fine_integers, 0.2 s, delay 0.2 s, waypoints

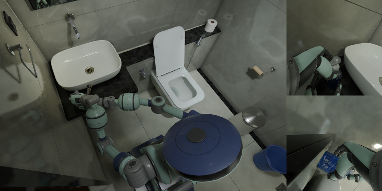R 655 352 49, 89 43 -13, -44 90 -2, 63, tips 14 9 124, 21 86 125, 4 87 126, -13 87 122. L 662 357 118, 64 -14 -75, -21 -98 0, 25, tips 16 -28 124, 24 -64 125, 7 -72 124, -10 -41 60. Camera 17 265 1094, 40 -27 -87, -46 -88 6
65540,35201,4867,-4005,16673,3236,6282,1445,870,12440,2114,8637,12542,373,8667,12566,-1286,8676,12173,66216,35741,11792,28605,-3113,10700,2549,1570,-2790,12431,2384,-6434,12482,690,-7244,12450,-989,-4063,6046

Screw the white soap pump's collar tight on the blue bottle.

65568,35166,4855,-3929,16645,3338,4897,1700,3774,12026,2087,7087,12443,415,7761,12449,-1223,8293,12156,66315,36005,11690,25164,-10209,9403,1018,1718,-4732,11857,2261,-5599,12245,566,-6576,12336,-990,-4179,5750
